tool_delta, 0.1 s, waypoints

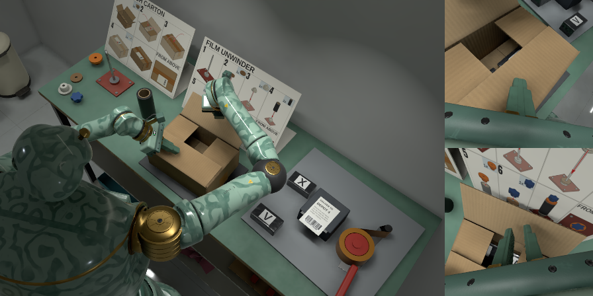R -2 1115 886, -2 92 38, 100 2 -2, 17. L -149 1182 778, 70 71 -4, -6 0 -100, 0. Base. Camera 1312, 1 83 55, 100 -1 0

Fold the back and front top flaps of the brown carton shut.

R514535505507505482492 L498502500499498501501 B500501500
